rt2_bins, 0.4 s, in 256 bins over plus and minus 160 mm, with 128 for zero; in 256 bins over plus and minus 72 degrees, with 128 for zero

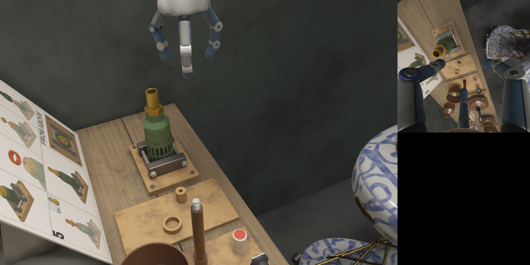R 509 -194 287, 1 0 -100, -77 64 -1, 79, tips 0 -48 146, 41 24 147, -41 24 147. Base. Camera 593 383 580, -13 -77 -63, -98 20 -5

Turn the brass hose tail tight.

0 123 130 130 128 128 128 111 128 128 128 128 128 128 128 128 128 128 128 128
